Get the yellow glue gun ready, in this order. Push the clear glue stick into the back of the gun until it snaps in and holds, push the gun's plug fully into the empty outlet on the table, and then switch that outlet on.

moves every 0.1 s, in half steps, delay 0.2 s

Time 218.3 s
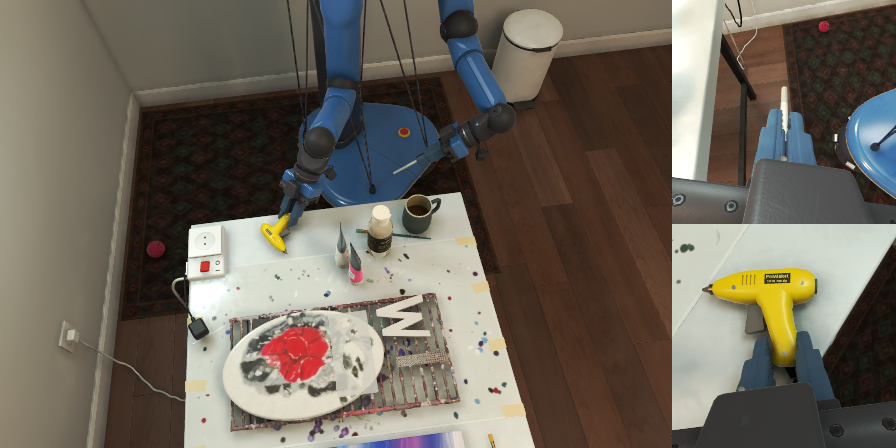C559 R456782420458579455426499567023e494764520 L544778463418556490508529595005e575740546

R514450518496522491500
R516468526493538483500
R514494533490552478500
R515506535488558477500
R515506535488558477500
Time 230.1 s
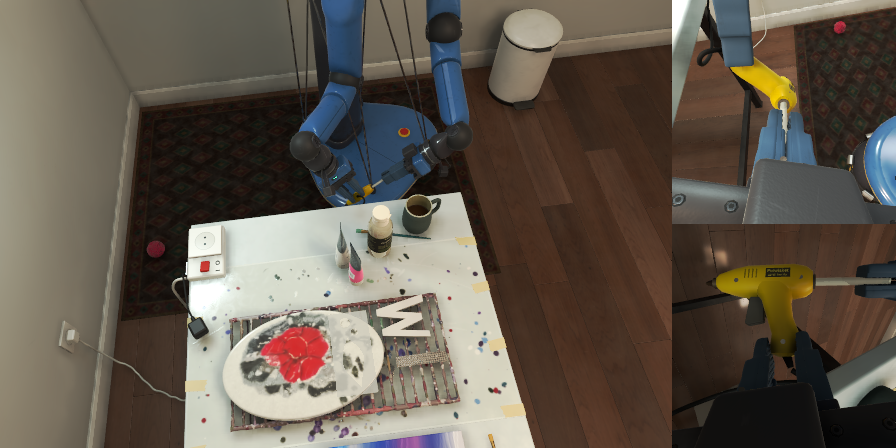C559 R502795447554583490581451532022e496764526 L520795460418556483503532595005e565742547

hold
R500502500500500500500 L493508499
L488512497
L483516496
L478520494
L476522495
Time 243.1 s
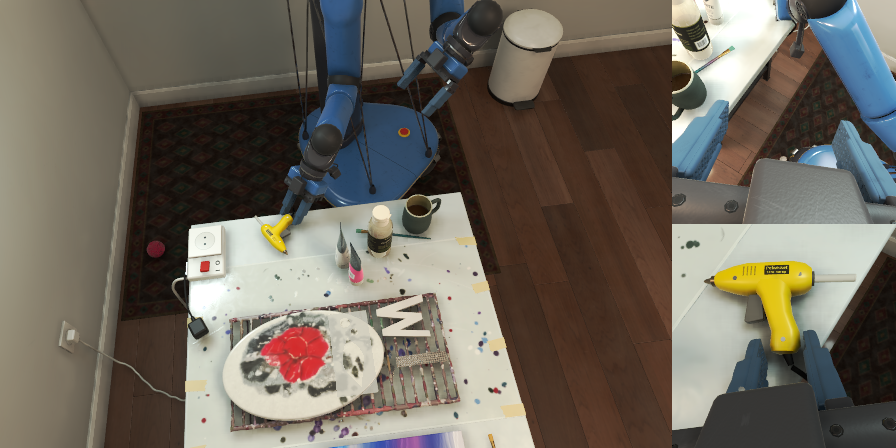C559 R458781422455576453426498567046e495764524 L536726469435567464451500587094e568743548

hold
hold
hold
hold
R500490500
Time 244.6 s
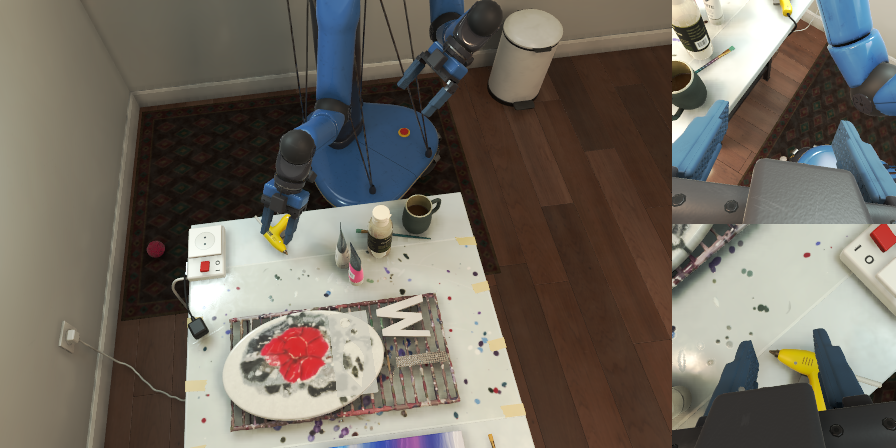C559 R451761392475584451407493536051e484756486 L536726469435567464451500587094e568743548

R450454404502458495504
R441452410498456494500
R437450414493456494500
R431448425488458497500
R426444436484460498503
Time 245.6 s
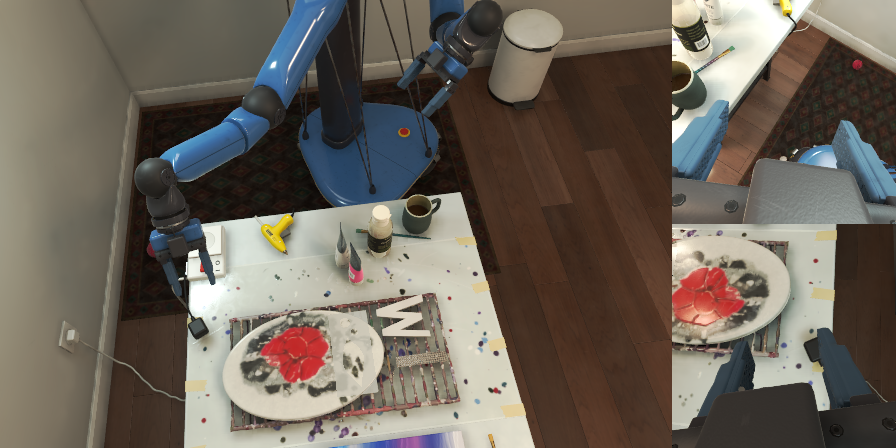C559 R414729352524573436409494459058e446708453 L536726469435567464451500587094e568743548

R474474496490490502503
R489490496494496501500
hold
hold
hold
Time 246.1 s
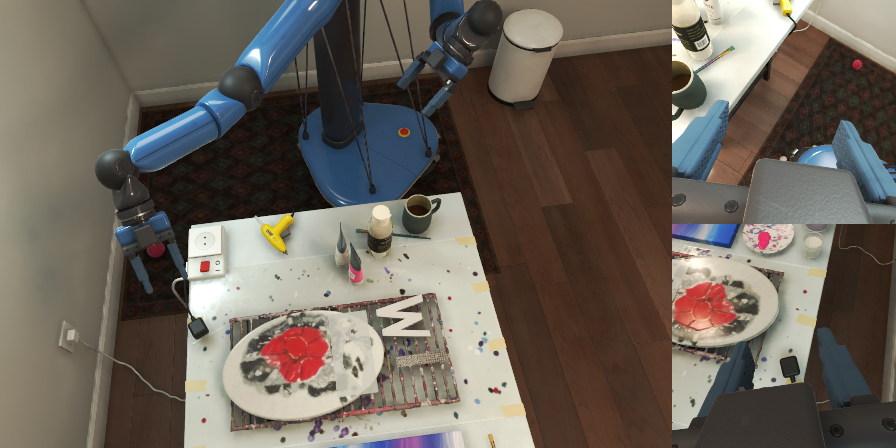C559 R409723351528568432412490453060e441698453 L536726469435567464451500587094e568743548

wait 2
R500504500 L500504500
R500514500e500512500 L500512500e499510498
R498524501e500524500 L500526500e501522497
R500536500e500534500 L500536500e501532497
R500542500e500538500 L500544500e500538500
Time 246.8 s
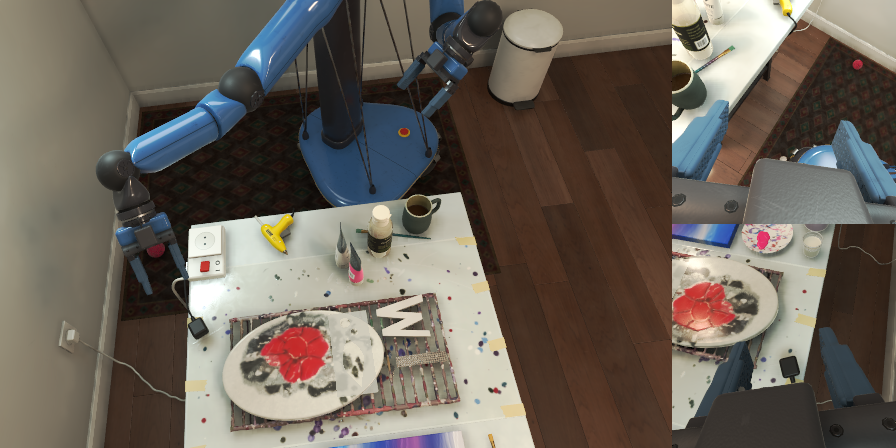C559 R409726351528568432412490454061e441701453 L536729469435567464451500587094e568745548

R500552500e500544500 L500552500e499544503
R500554500e500544500 L500554500e499544503
R500548500e500542500 L500546500e500542500
R500540500e500540500 L500542500e501540497
R500540500e500540500 L500540500e501540497
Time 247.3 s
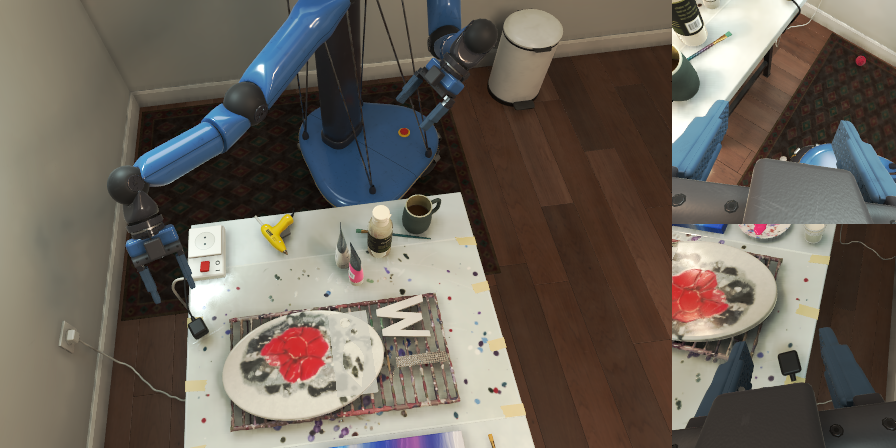C559 R409738351528568432412490454061e441713453 L536741469435567464451500587094e568758549

R500542500e500540500 L501542502e501540497
R500542500e500540500 L500542500e501540497
R500546500e500542500 L500546500e499540498
R498546501e500542500 L500546500e499540498
R499544503e500542500 L500546500e499540498
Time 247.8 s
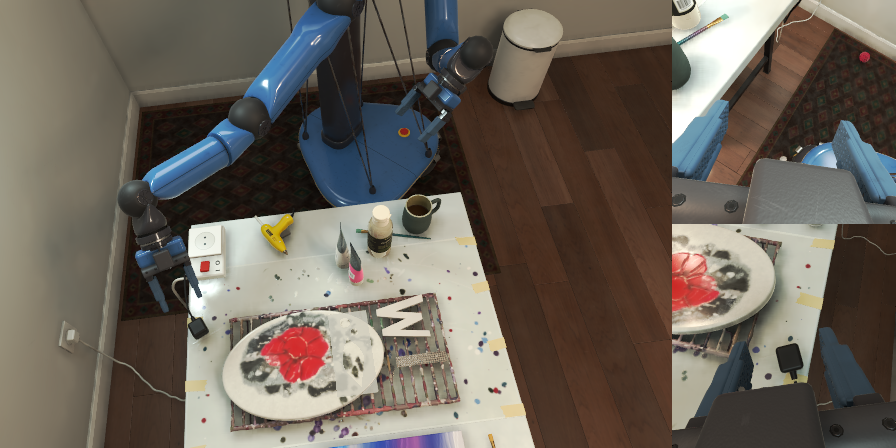C559 R409750351528568432412490454061e441725453 L536753469435567464451500587094e568769549

R500540500e500540500 L500540500e501538497
R500542500e500538500 L501542502e499538498
R500540500e500538500 L501540502e501538497
R500542500e500540500 L500542500e501538497
R500538500e499538498 L500538500e500536496
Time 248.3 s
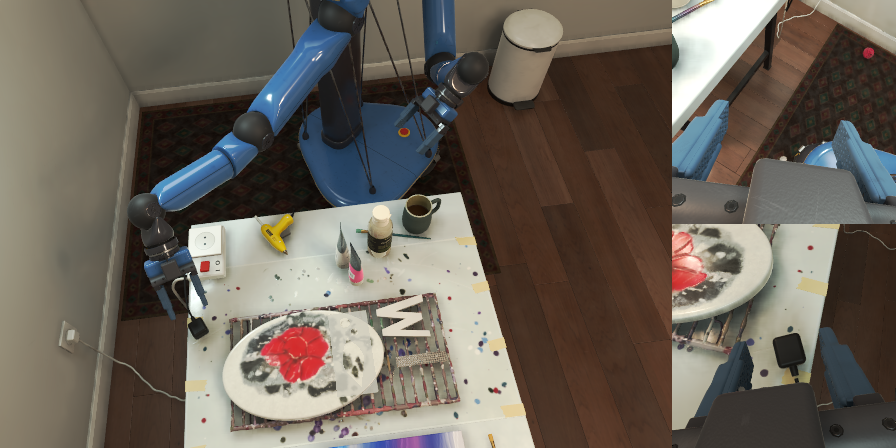C559 R409761351528568432412490454061e441737453 L536765469435567464451500587094e568781549

R500528500e499532498 L500528500e500532491
R500516500e499518498 L500516500e501518493
hold
hold
hold
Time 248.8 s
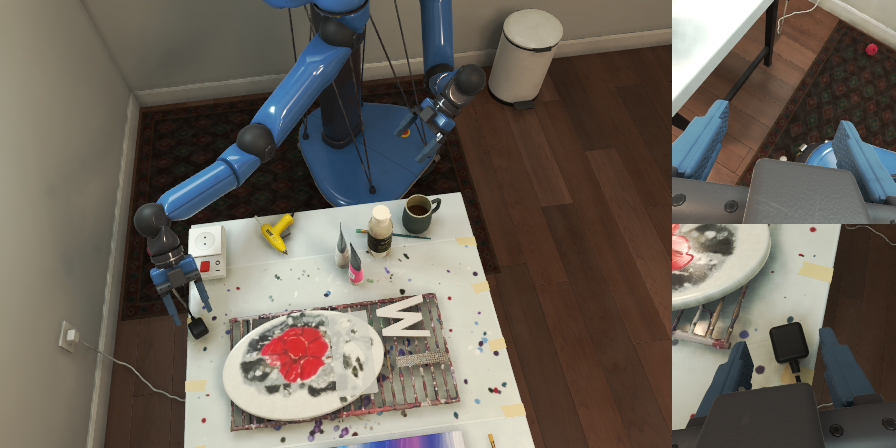C559 R409768351528568432412490454061e441744453 L536771469435567464451500587094e568788548

hold
hold
R502510495
R505518487
R507524482500502500500
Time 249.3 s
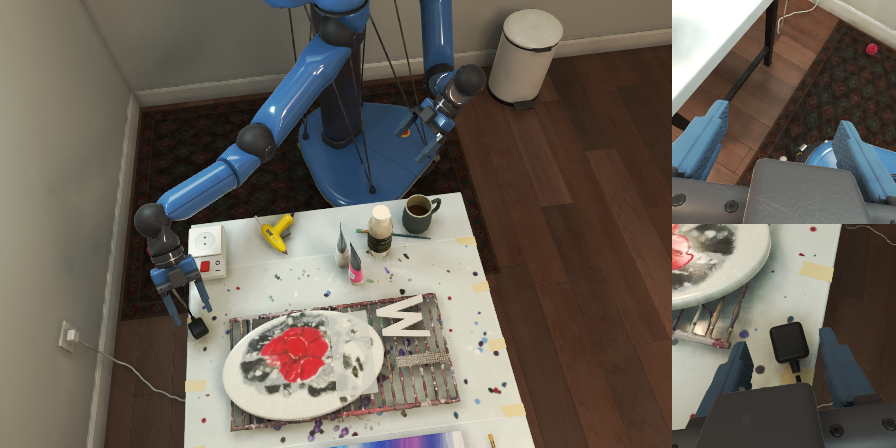C559 R409769351528568432412490454061e441743453 L536772469435567464451500587094e568788548

R507528482
R506526484
R506520489500500500478
R502512495
hold
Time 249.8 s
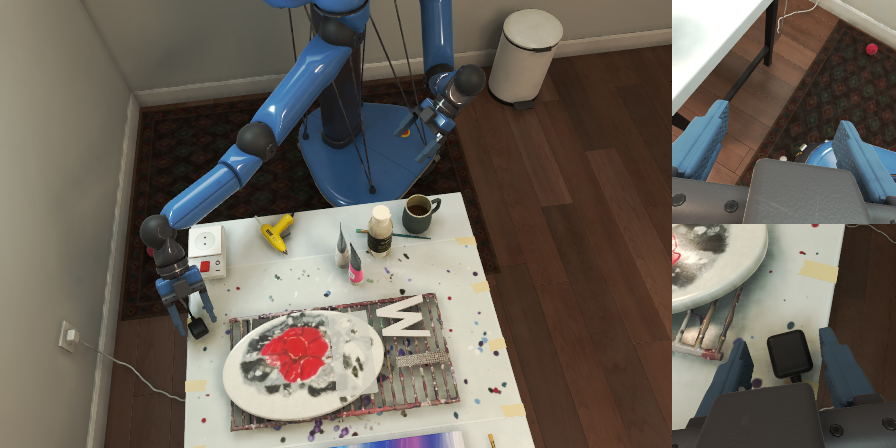C559 R410775347528568432411491454061e442739451 L536772469435567464451500587094e568788548

hold
hold
hold
R500502500500500500461
hold
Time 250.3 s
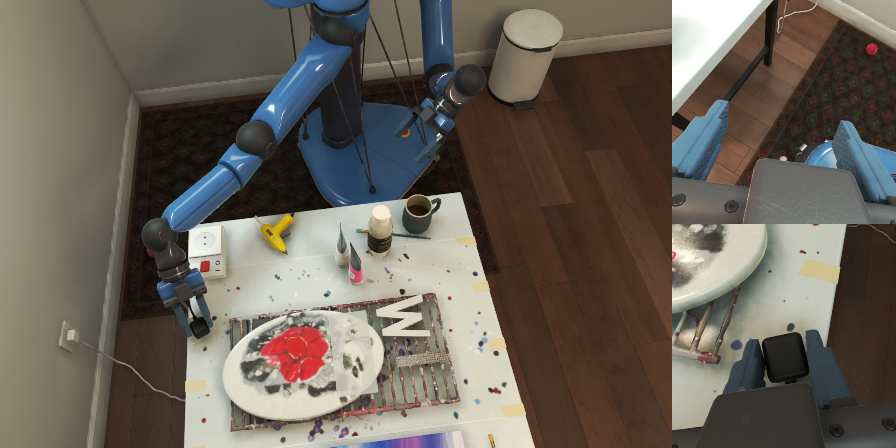C559 R411776346528568432411490454039e442738450 L536772469435567464451500587094e568788548

hold
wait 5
R500500500
R501490502
R502476506
R501456513
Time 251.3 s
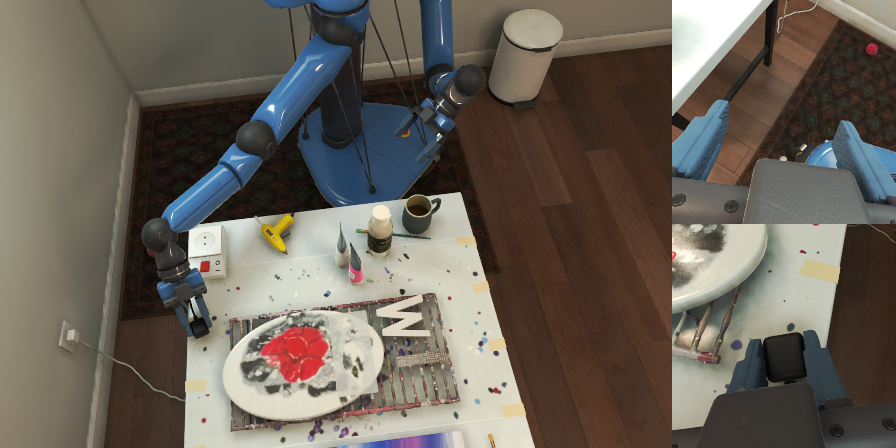C559 R411774346528568432411491455035e442739451 L536772469435567464451500587094e568788548

R501444517503504501500
R498450525514518503500
R494466531525530502500
R489482535528540503500
R485492537528548503500
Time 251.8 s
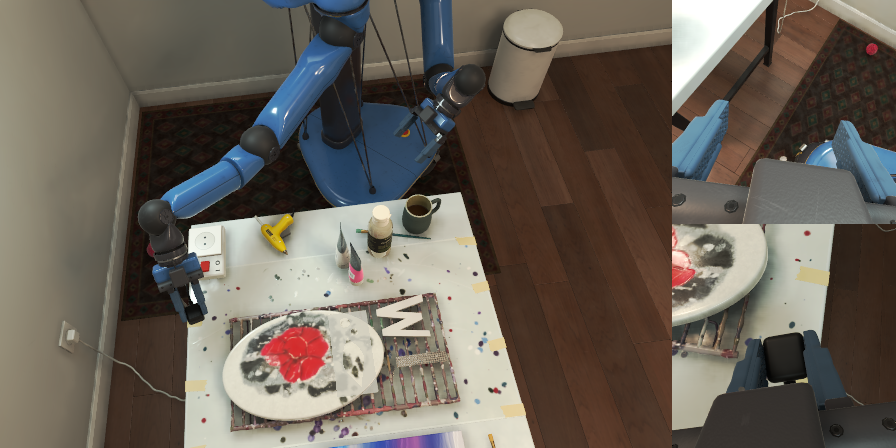C559 R410763352518575436406493465035e444745451 L536772469435567464451500587094e568788548

R484500539524552505500
R482500543520554506500
R482500545516556506500
R483500547509556507500
R484502548506556508500
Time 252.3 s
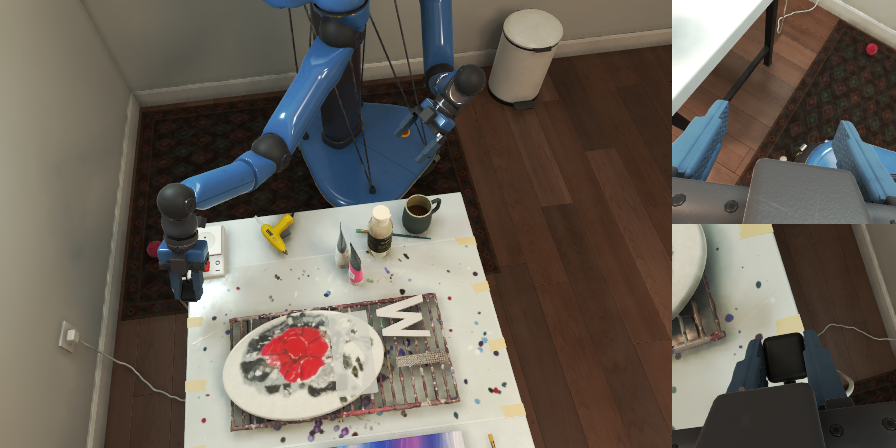C559 R405761365483587453402491518035e450752450 L536772469435567464451500587094e568788548

R487502551503556507500
R489502555499556507500
R492504556497556508500
R494506557495556509500
R496504561491556508500
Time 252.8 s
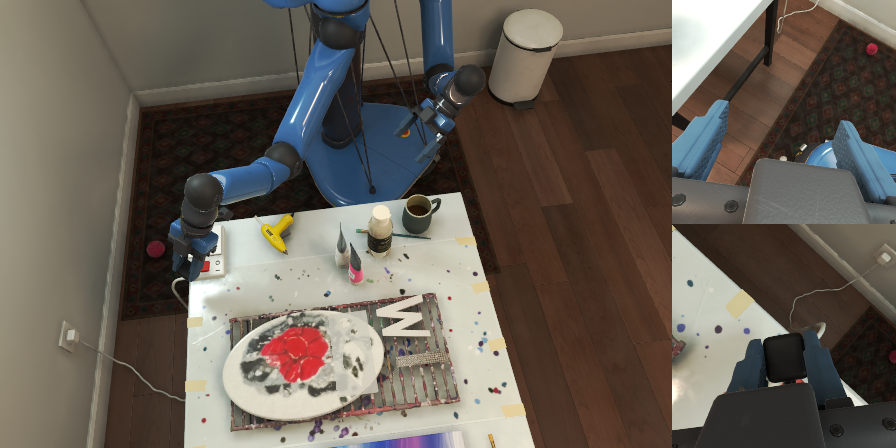C559 R402761380456584469425486565035e456762452 L536772469435567464451500587094e568788548

R500504561488556507500
R504504564486556508500
R506504565484554509500
R508504564482550510500
R509506555484542509500
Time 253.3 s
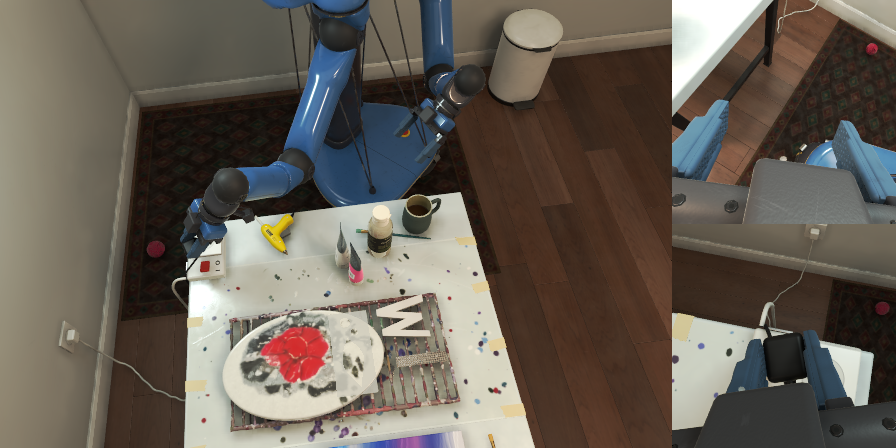C559 R402762395439577483465492593035e463773456 L536772469435567464451500587094e568788548

R508510543488532507500
R506518524494518502500
R504522509
R503514503
hold
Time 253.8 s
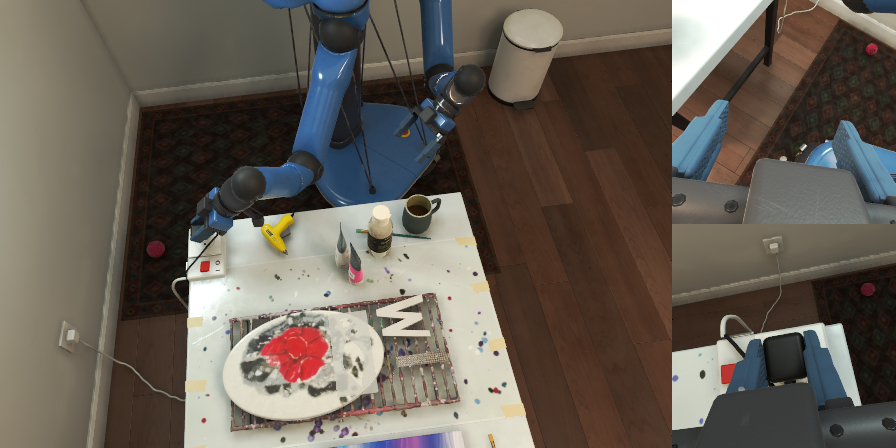C559 R403766404431572492489500599035e467780461 L536772469435567464451500587094e568788548

hold
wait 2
R500506500
R500512500
R500514500500500500500
R500512500
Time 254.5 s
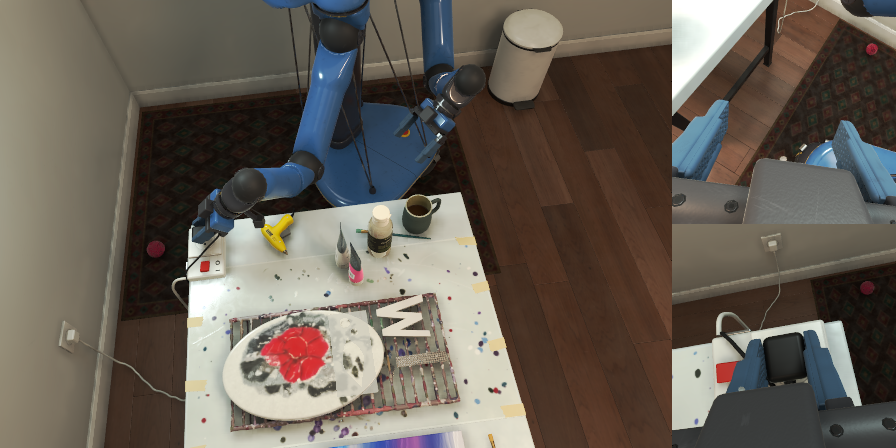C559 R403767404432573492489500599035e467781461 L536772469435567464451500587094e568788548

R501510502
R501510502
R500512500
R499510498
R497510499
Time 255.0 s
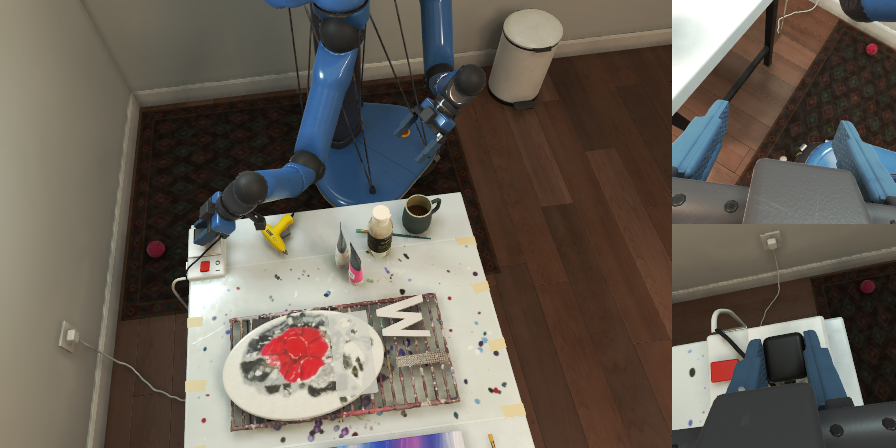C559 R404770404432573493489500599035e468782463 L536772469435567464451500587094e568788548

hold
hold
R496516500
R495526498
R493534499
R490534498
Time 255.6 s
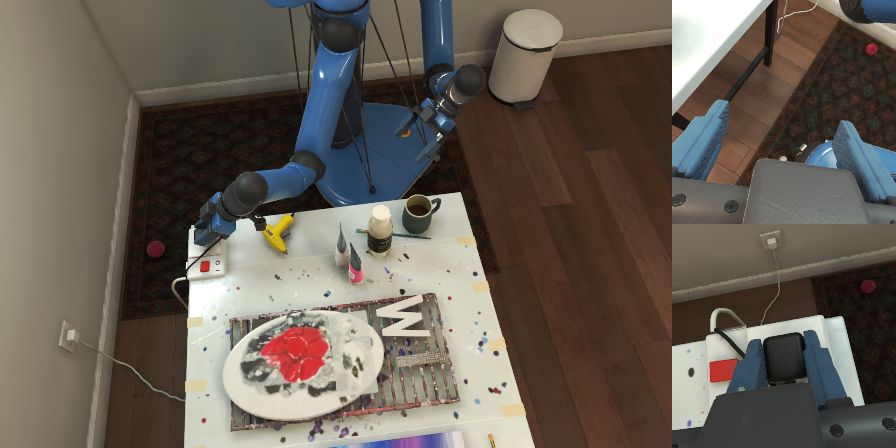C559 R404771405432573492489500599035e468783463 L536772469435567464451500587094e568788548

R488544497
R486550497
R488548497
L496504495
R492530497
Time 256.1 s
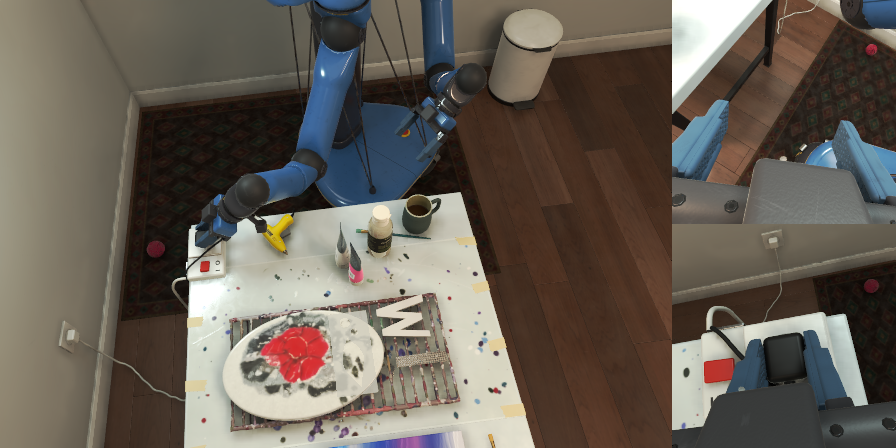C559 R403773405431572491489501599035e468784464 L536771469435567463451500587094e568788548

R495518498
R497508499
R500498500
R500496500 L497502499
hold
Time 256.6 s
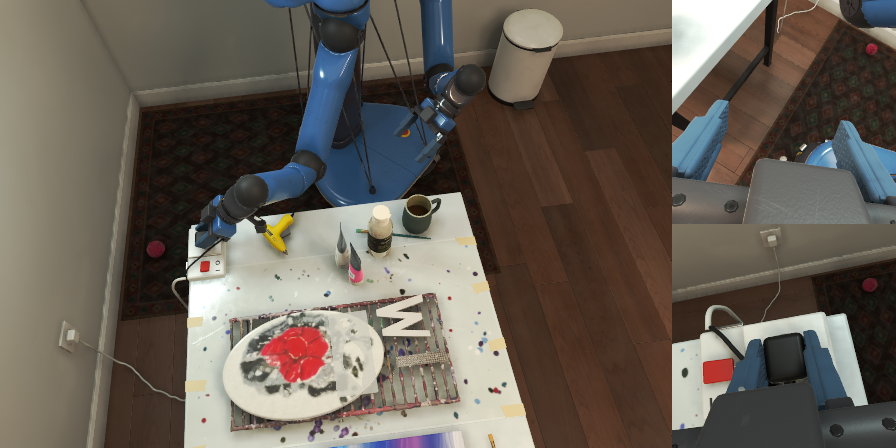C559 R403773404432573492489500599035e468784464 L536772469435567464451500587094e568788548

hold
hold
R500498500501500502510
R500502500499500503515
L501502502
R500502500500500500500
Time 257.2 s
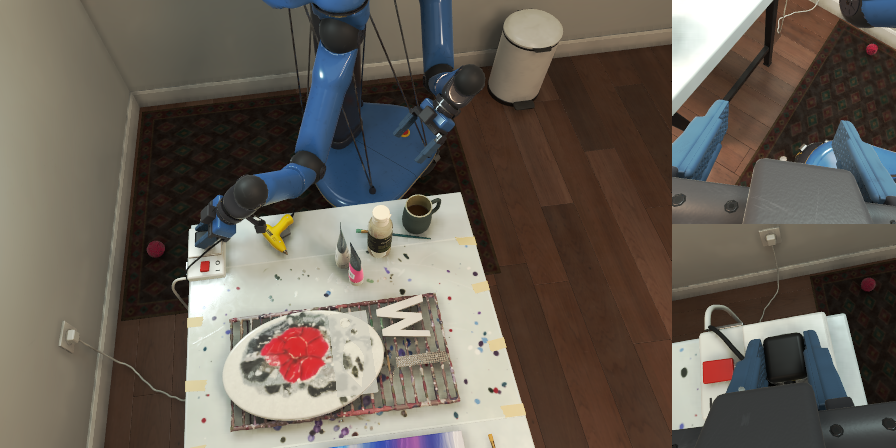C559 R403773404432572492489500599045e468784464 L536772469435567464451500587094e568788548

hold
hold
R501504502
R501502502
R500492500
R499478498500500500495
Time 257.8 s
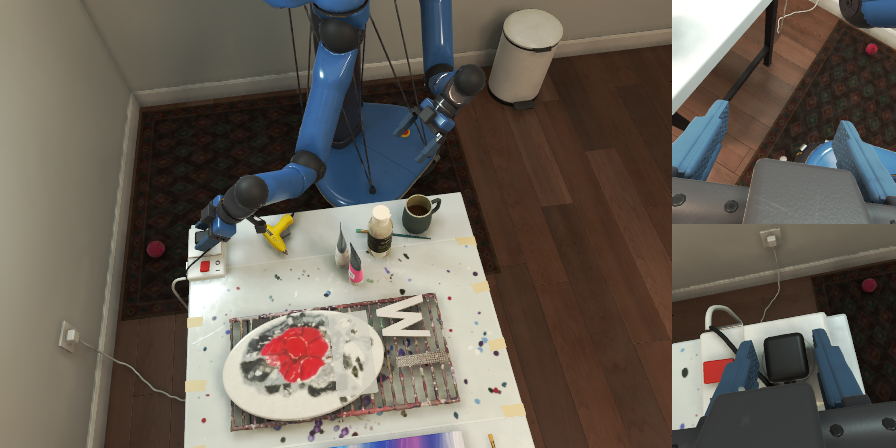C559 R403773404432573492489500599050e468784464 L536772469435567464451500587094e568788548

R500464491500498500500
R502458480500496500476
R505474456501490497500
R507498436501484497473
R506510428501484497500
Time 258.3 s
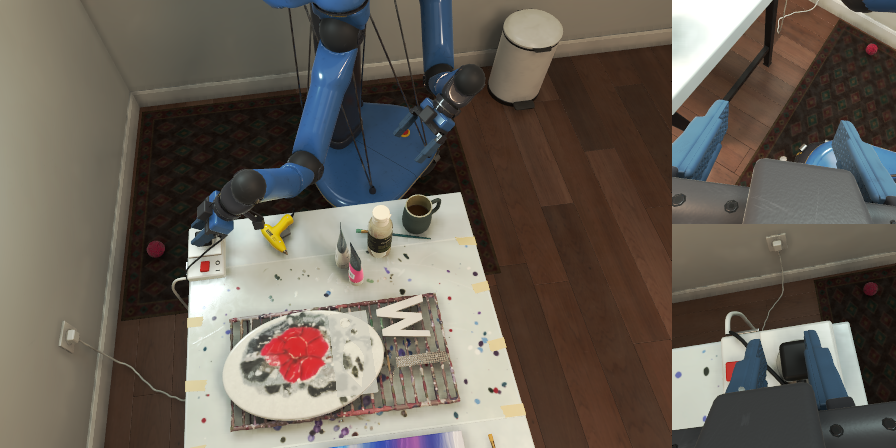C559 R404764399433573490485500599026e467777458 L536772469435567464451500587094e568788548

R507514430499484498488
R505520446499486498500
R504528463499490498500
R501532482
R500534496
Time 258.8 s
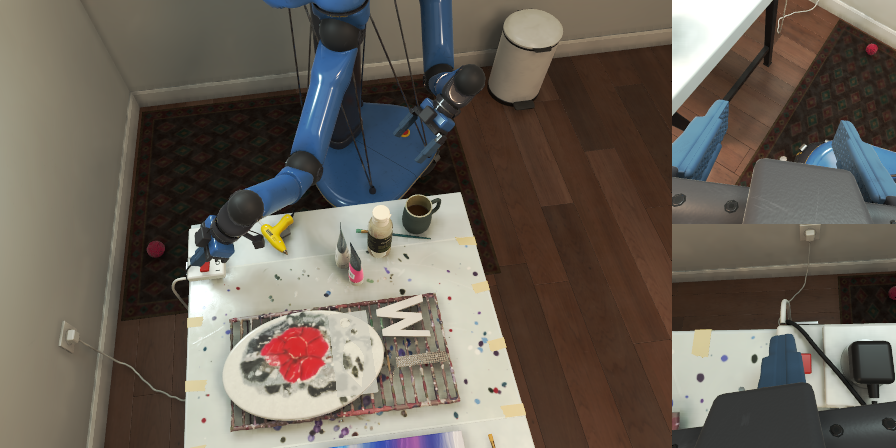C559 R405769383436575482472500596000e467772454 L536772469435567464451500587094e568788548

R500528500
R500520500
R500516500
R501516502
R499512503
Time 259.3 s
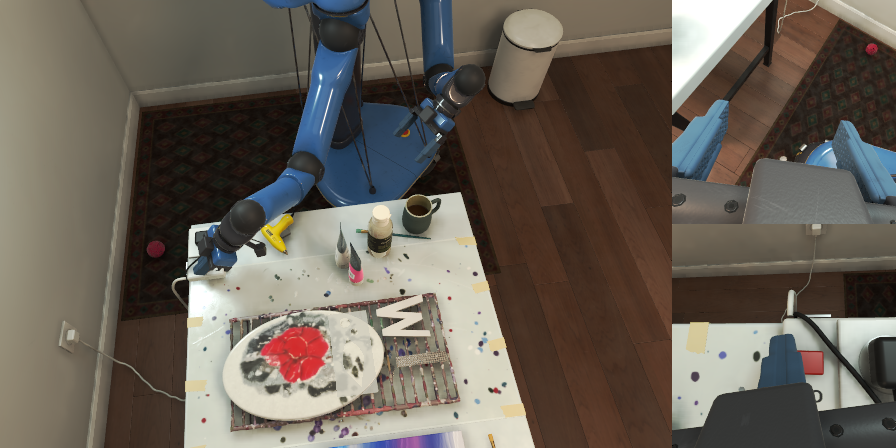C559 R405775382436574481472500596000e468775456 L536772469435567464451500587094e568788548

hold
hold
R498498501
R501486502500500500510
R501460502500500500507
R508440503501500502528
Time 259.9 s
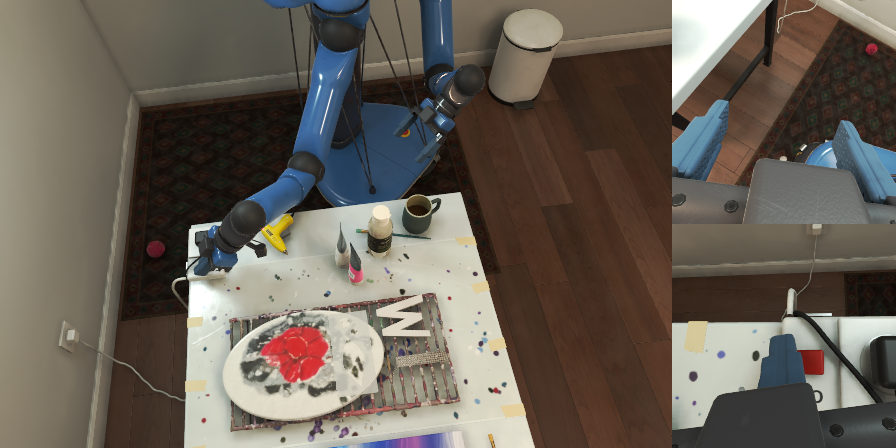C559 R405774382436574481472500596000e468775456 L535772469435567464451500587094e568788548

R523430508500500504500
R537428510498500505540
R542436512499500507539
R540446513499500507533
R530464509498502505500
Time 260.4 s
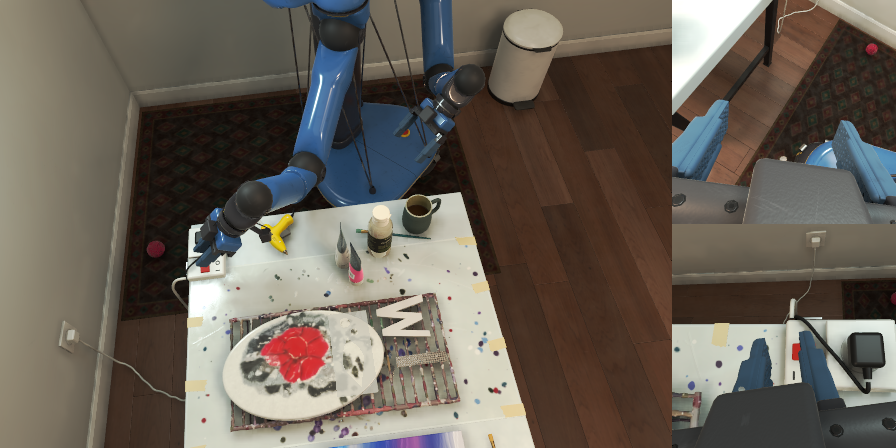C559 R414754385432571480471500596049e470770451 L536772469435567464451500587094e568788548

R516480506 L500502500
R508492503
hold
hold
hold
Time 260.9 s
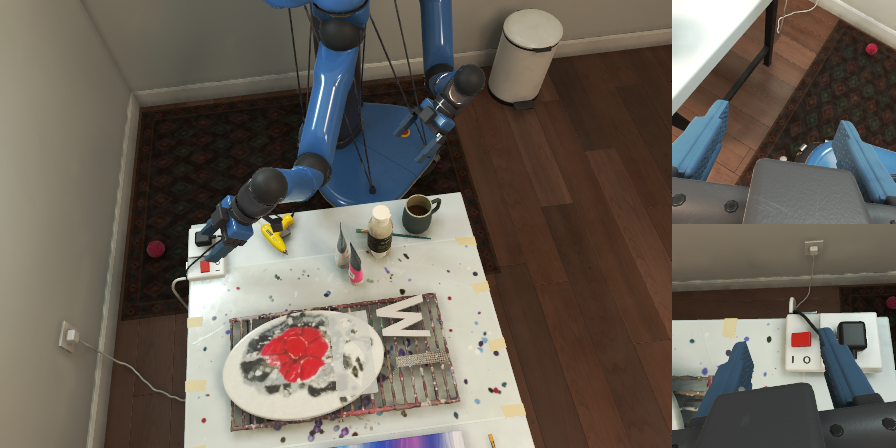C559 R417750386431570480472500596061e473769449 L536772469435567464451500587094e568788548

hold
hold
hold
hold
hold
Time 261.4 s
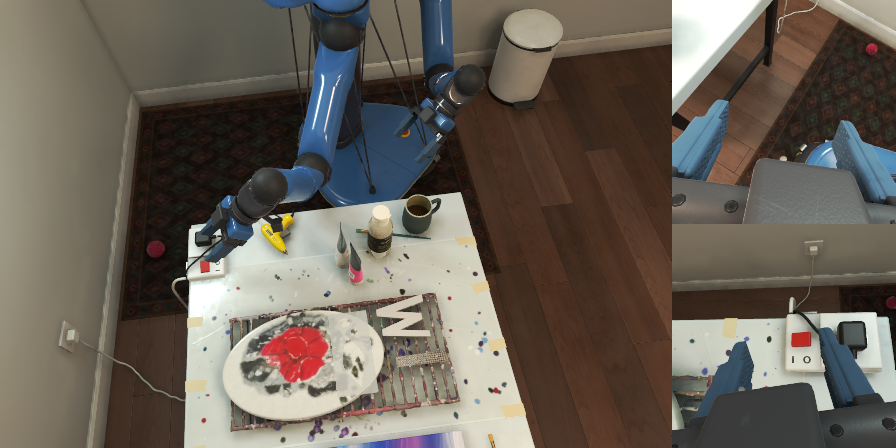C559 R417750386431570480472500596061e473769449 L536772469435567464451500587094e568788548

hold
hold
hold
hold
hold
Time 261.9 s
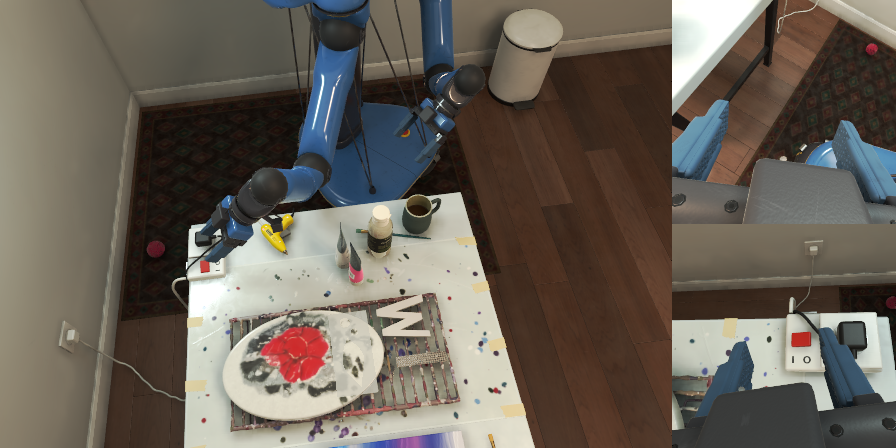C559 R417750386431570480472500596061e473769449 L536772469435567464451500587094e568788548

done
